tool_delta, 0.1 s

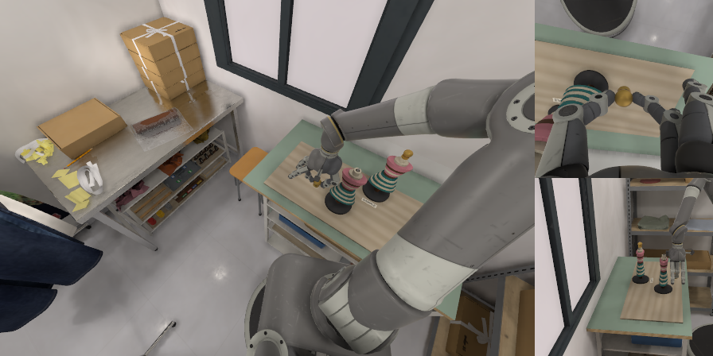R 200 680 444, 0 100 1, -87 0 50, 26, tips 0 -27 175, 30 103 173, 0 23 177, -30 96 175. Base. Camera 869, 0 83 56, 100 0 0

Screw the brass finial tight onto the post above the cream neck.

R487491441500501501485t500506498i500499501m500491497r500498501 B500500500
